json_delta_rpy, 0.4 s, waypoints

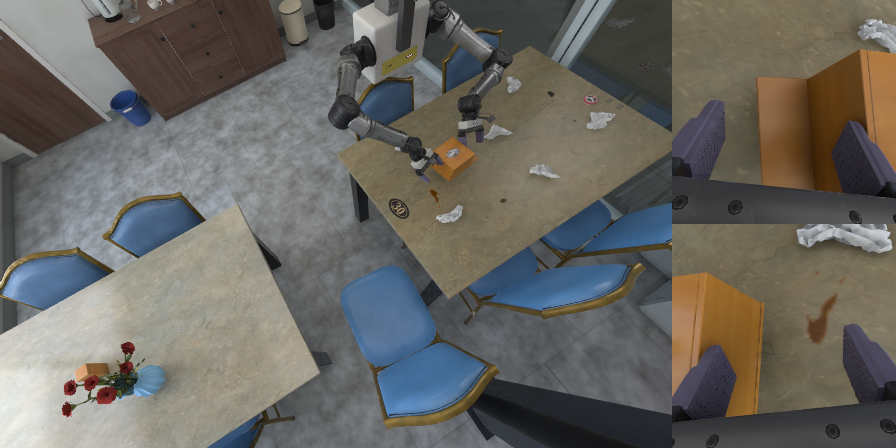R 618 -184 138, 60 36 -71, 29 -93 -22, 91. L 593 60 139, 66 -23 -71, -10 -97 22, 91. Base. Camera 1118 -835 1248, -42 12 -90, 51 85 -13

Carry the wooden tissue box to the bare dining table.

{"right": {"position": {"x": -0.8, "y": 4.8, "z": 2.6}, "rotation": {"roll": 0.6, "pitch": 0.0, "yaw": 0.6}, "grip": 1.00}, "left": {"position": {"x": -0.6, "y": -7.3, "z": 2.1}, "rotation": {"roll": -0.7, "pitch": -0.2, "yaw": -0.5}, "grip": 1.00}, "base": {"forward": 0.0, "left": -87.3, "turn_left": 0.0}}
